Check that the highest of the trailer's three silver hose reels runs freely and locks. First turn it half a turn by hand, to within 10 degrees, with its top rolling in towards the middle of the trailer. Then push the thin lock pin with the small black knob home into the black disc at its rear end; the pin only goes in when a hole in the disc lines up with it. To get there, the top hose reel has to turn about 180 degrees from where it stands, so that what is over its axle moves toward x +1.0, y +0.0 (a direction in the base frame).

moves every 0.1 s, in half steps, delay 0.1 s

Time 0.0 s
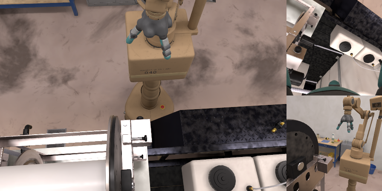C568 R516659369500600500600500508133t500420620i570540620m430540620e540627473

hold
R497500493
R493500484
R487500463496500499500
R476500441494500499500
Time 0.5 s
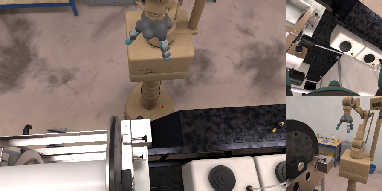C568 R514659366500600499600500508133t500420620i570540620m430540620e539626469

R467502423488500500500t500504500i497498500m503498500
R460506409482500499500t500503501i496497502m504497502
R456512408476500500500t500509503i489493504m511493504
R454520410472502499500t500501499i499499499m501499499
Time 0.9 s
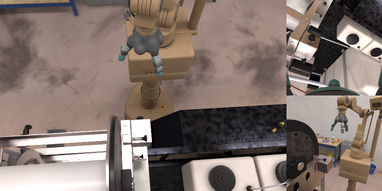C568 R508660350501600490600500508133t500423620i567538621m434538621e537624460

R452524416466502498500t500504499i498499498m502499498
R454528420462500497500t500505498i498499497m502499497
R458530431462500499500t500509499i494497498m506497498
R462530440462502499500t500502500i499499500m501499500
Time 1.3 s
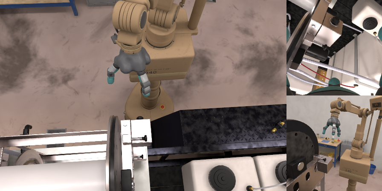C568 R498665333503594467600500507121t500429620i561535620m439535620e536623452

R467530447462502499500t500507501i490494501m510494501
R472532454460502497500t500502500i499499500m501499500
R475532459460500497500t500505499i496498499m504498499
R479530461462500499500t500506499i496498499m504498499
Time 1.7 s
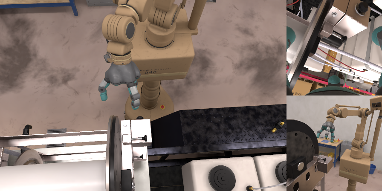C568 R491672321504582443600500507108t500435620i556532620m444532620e536623451

R480528464462502499500t500509500i493496500m507496500
R484528467462502497500t500511500i491495500m509495500
R488528467462502497500t500512500i490494500m510494500
R491526470462500497500t500503500i496497500m504497500
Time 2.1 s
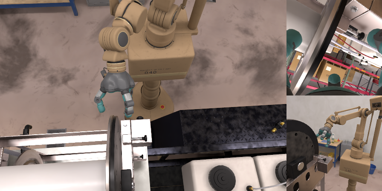C568 R487678314505563423600500506091t500445620i549528620m451528620e535623449

R493522472464500497500t500508498i489493498m511493498
R495520475466502498500t500502500i499499500m501499500
R496516477470502498500t500505500i497498500m503498500
R499514482476500498500t500504501i497498501m503498501
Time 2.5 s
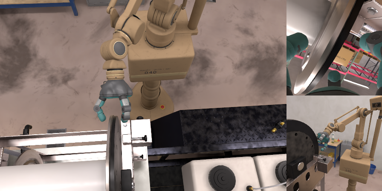C568 R486683307505541409600500505076t500451619i542524619m458524619e533622445

R500510488484500499500t500508500i493496500m507496500
R501504494490500500500t500510500i491495500m509495500
R500502498t500511500i490494500m510494500
R500500500t500512500i489494500m511494500
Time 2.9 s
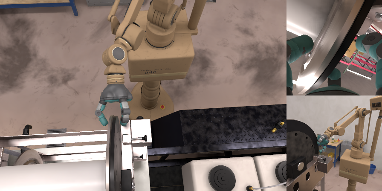C568 R486685305505531405600500505058t500461620i535520620m465520620e530623440

Rt500512500i489494500m511494500
Rt500512500i489494500m511494500
Rt500501500i489494500m511494500
Rt500504497i495497497m505497497
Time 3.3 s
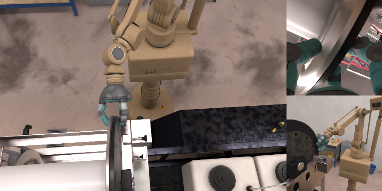C568 R485685305505531405600500505037t500471621i525514620m475514620e530623440

R504500499500500500500t500510493i490494491m510494491
R502494498t500518489i485491485m515491485
R502486498504500501500t500519488
R503470496508500499500t500518489i488492490m511493490
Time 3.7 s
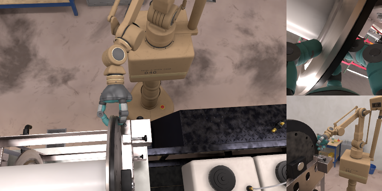C568 R485684304505532405600500505029t500470619i519511616m481511616e531623441

R503452492512498500500t500517491i489493491m511493491
R503434482516498501500i490493491m510493491
R503416472522500502500t500517490i490492491m510492491
R503408460524500502500i490492492m510492491
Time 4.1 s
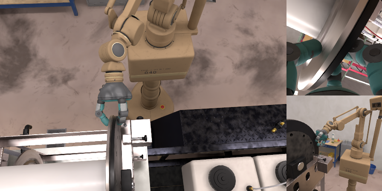C568 R486671301505544411600500505028t500470619i519511616m481511616e532622443

R504412448524500502500i491492493m509492492
R505418440524500502500i492492493m508492492
R504426432524500502500i493492494m508492493
R504434425524500502500i493492494m507492493
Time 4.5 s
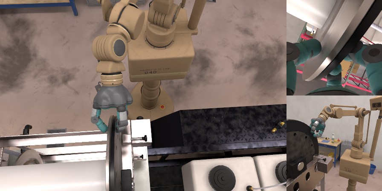C568 R486657291504560420600500505027t500469619i518510615m482510616e529623436

R504446425522500502500i494492494m506492493
R503458431518498501500t500519489i495492495m506492493
R503470442512498502500i495492495m506492493
R502482456508500501500i495492495m506491493
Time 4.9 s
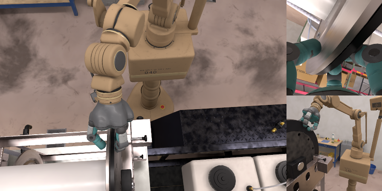C568 R487646277504573432600500506027t500469619i518510615m482510616e522628416

R500490469504500501500t500518489i495493495m506493493
R499502482t500509496i498496498m503496497
Rt500499500i500500501m500500501
Ri501500500m499500500
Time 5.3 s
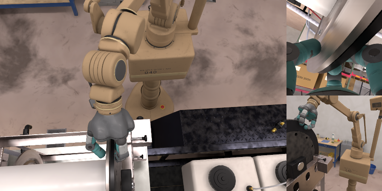C568 R488644273504576435600500505027t500468619i517510614m482510615e520633406

Ri501501500m499501500
Rt500500499i502501500
Rt500499500i503501501m498501501
Rt500495500i507504502m493504502
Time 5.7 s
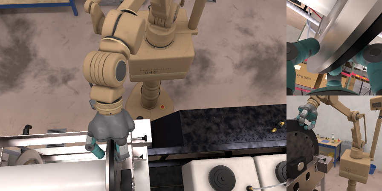C568 R488644273504575434600500505030t500467619i519511614m482510615e520632406

Rt500491500i515509504m484509503
Rt500488500i520512504m478513503
Rt500493500i514508503m484509502
R500502510498500500500t500498500m492505501
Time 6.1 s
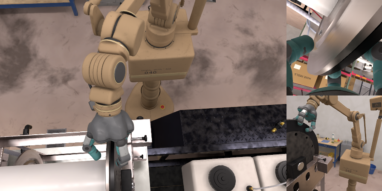C568 R487645272504575434600500506058t500457620i532519618m467519619e520632406

R500506520494500499500
R497518540488500500500
R495528560482500499500
R494544576476500500500
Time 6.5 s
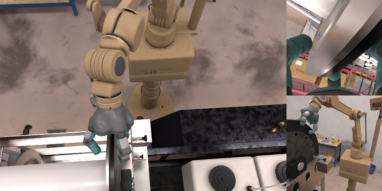C568 R487648277504571429600500506066t500457620i537521619m463522619e522629414

R495558582472500499500
R496570577472500499500
R496578566472500497500t500501500
R496584556472500497500m501500500
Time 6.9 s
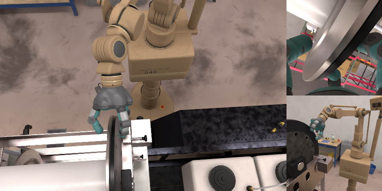C568 R486660294505554416600500506066t500457620i537522619m462522619e529623435

R495588548472500499500t500504499i496497499m504497499
R497582536476500500500t500501500i500500501m500500501
R497572526480500498500t500503500i498499500m502499500
R499554514486500499500t500506501i496497501m504498501
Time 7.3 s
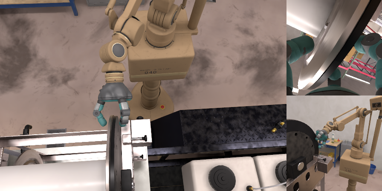C568 R486678303505536407600500505062t500459619i536521619m464521619e532622442

R499534506492500501500t500509500i492495500m508496500
R499516504t500511500i490494500m510494500
Rt500512500i489494500m511494500
Rt500512500i489494500m511494500
